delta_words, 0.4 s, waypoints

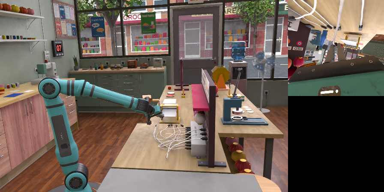R 99 508 1639, 59 50 63, -81 42 42, 10. Camera 611, -1 22 98, 100 4 0

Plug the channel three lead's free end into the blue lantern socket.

R right 24 up 25 near 73 tipnear 6 cw 17 tipright 11 close 10
